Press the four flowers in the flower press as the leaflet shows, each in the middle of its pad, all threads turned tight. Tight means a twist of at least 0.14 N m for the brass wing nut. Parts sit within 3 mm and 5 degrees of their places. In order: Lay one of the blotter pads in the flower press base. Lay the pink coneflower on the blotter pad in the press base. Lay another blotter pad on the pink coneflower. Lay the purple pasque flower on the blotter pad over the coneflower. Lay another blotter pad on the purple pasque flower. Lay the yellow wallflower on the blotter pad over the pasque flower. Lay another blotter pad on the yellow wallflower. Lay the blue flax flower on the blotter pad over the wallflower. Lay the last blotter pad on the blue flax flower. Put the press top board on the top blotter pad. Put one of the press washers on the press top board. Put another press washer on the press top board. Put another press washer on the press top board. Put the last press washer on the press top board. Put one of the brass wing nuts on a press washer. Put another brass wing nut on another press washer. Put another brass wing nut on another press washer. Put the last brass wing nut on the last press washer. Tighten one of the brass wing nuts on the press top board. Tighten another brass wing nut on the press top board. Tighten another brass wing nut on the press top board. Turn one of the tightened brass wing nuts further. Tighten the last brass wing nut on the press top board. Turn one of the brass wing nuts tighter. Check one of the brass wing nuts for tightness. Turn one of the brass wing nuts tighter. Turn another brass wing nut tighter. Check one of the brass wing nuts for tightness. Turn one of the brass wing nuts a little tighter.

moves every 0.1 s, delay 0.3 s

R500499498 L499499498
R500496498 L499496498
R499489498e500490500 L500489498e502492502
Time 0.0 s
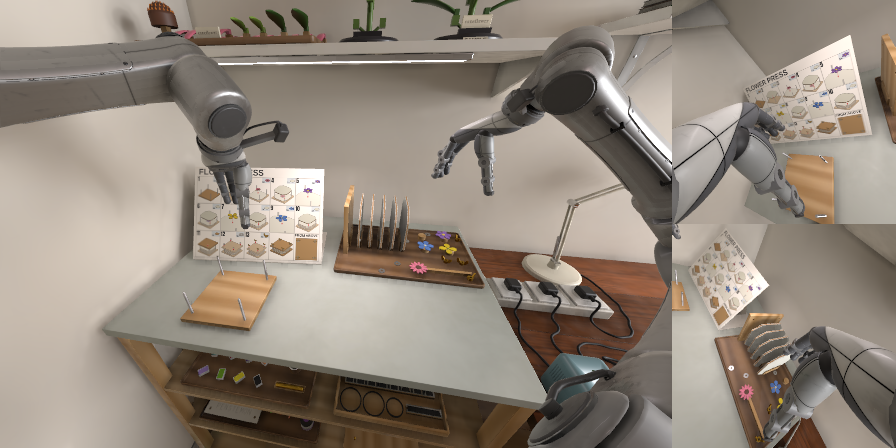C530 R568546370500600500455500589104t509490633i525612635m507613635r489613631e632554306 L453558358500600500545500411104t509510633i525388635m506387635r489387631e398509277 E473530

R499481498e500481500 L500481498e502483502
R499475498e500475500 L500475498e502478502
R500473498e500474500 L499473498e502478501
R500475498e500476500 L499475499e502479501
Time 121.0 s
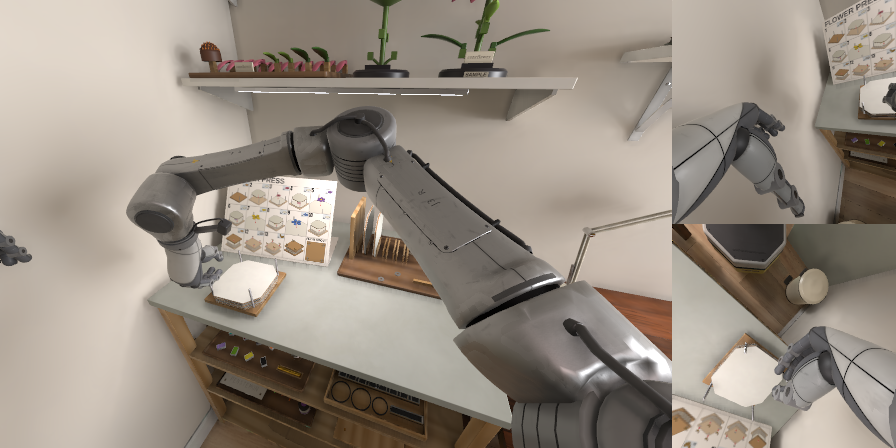C530 R430593358503561579468576443016t516534634i526566635m507567635r489544571e513523342 L373564312500600500545500411104t509510633i525388635m506387635r489387631e355522208 E473530

R527461508488512509500
R531465508488513509500
R534468508488513508500
R537472508488513508500
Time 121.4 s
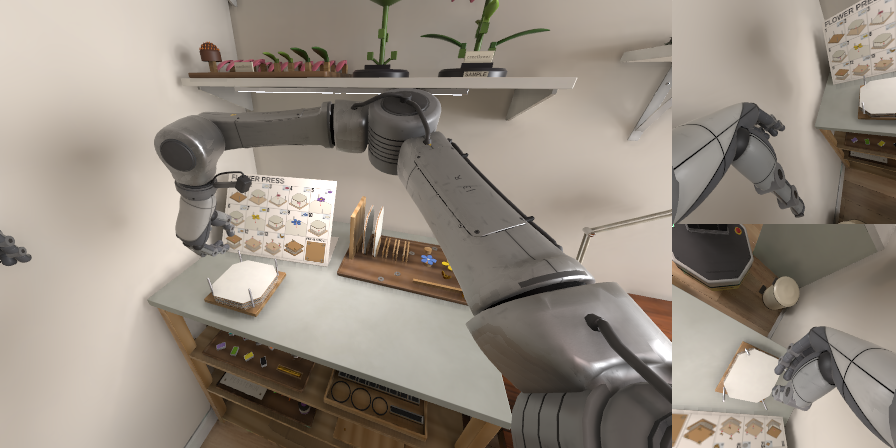C530 R439576360508575566448560439016t516534634i526566635m507567635r489544571e527517344 L373564312500600500545500411104t509510633i525388635m506387635r489387631e355522208 E473530

R538477507489513508500
R541485507488513508500
R543492507488513508500
R543501508488513509500
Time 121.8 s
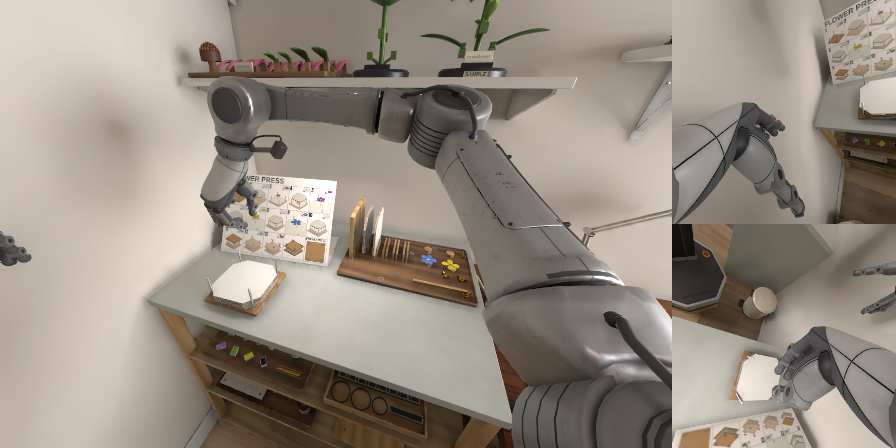C530 R453564363509586550430541441016t516534634i526566635m507567635r489544571e545516346 L373564312500600500545500411104t509510633i525388635m506387635r489387631e355522208 E473530

R542510507488512509500
R539519505488512508500
R535525504488513508500
R530531503488513508500
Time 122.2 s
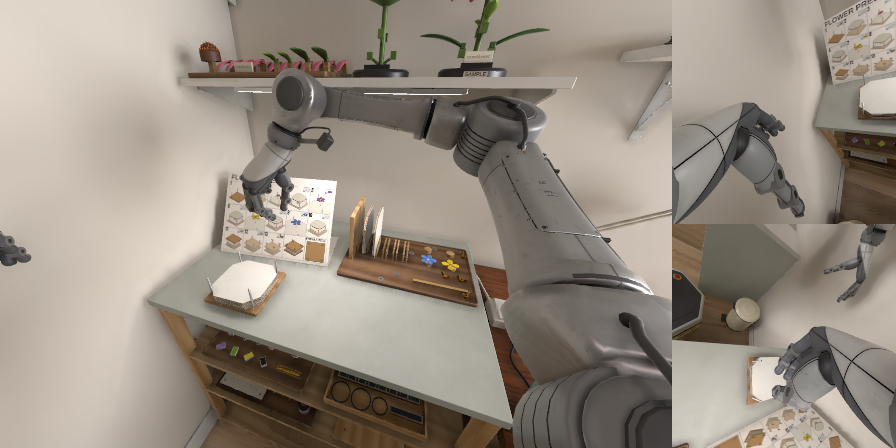C530 R470562366505594533416522451016t516534634i526566635m507567635r489544571e566520346 L373564312500600500545500411104t509510633i525388635m506387635r489387631e354522208 E473530

R526535503488512509500
R521538502489512509500
R517540501489513509500
R513538499489512508500
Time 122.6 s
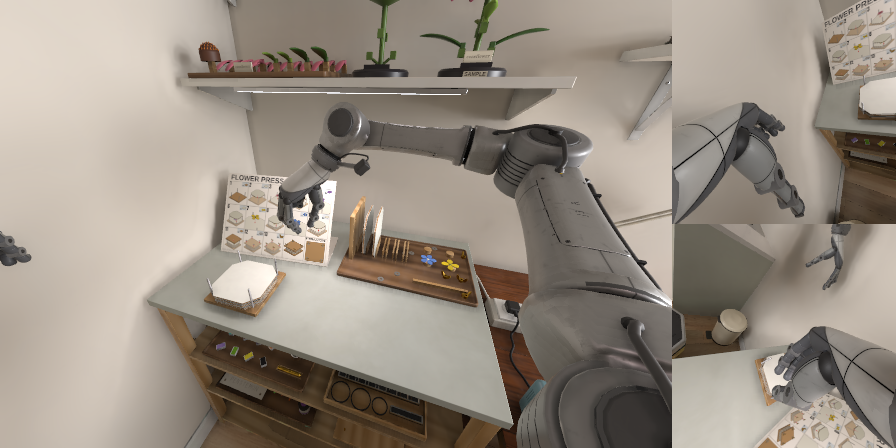C530 R483574367498599516407504465016t516534634i526566635m507567635r489544571e585529343 L372564312500600500545500411104t509510633i525388635m506387635r489387631e354522208 E473530

R510533499491509507500
R506523499494506505500
R503514499496504503500
R501506499
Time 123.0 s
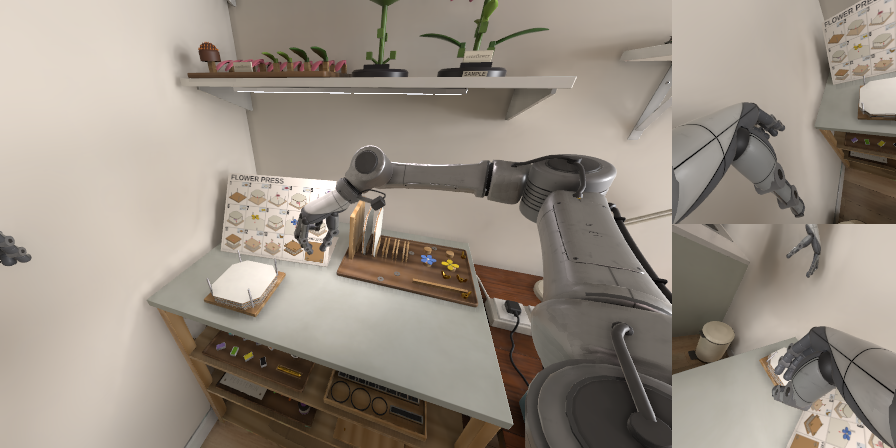C530 R489590367487599502402487482016t516534634i526566635m507567635r489544571e597540340 L372564312500600500545500411104t509510633i525388635m506387635r489387631e354522207 E473530

R501502499500501501500e500499500
hold
hold
R500498499
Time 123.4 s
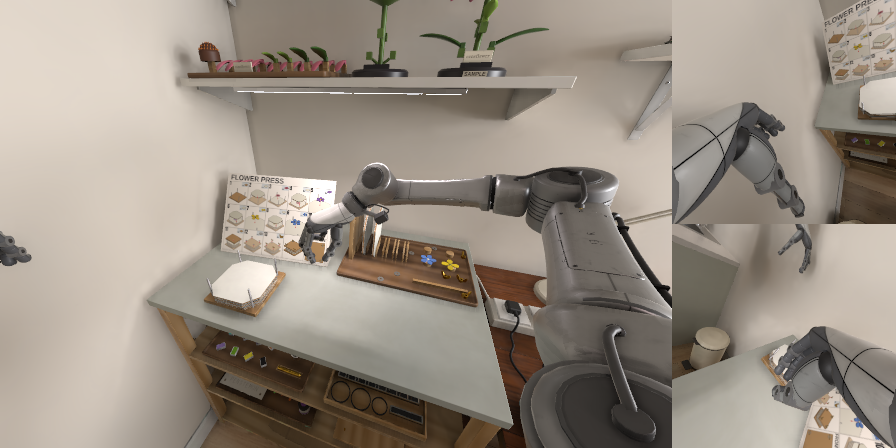C530 R490596367483598497402483488016t516534634i526566635m507567635r489544571e600544338 L372564312500600500545500411104t509510633i525388635m506387635r489387631e354522208 E473530

R495498499500500501500
R485496497501500505500
R471493496502500511500e489511508
R458489495503500517500e487516510
